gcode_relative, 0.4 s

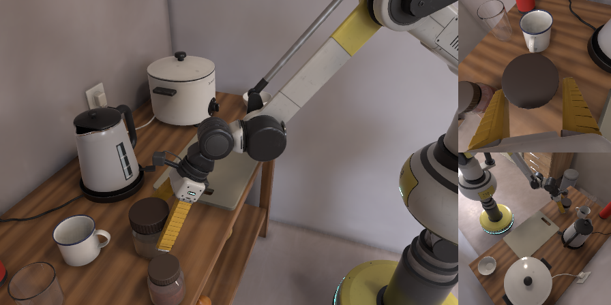R 713 400 56, 44 37 -82, 65 -76 0, 111. Camera 371 846 644, 28 -77 -57, -94 -35 1

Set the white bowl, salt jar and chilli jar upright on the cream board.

G91 G1 X0.0 Y0.0 Z0.0 A0.2 B0.1 C0.0 S65.1
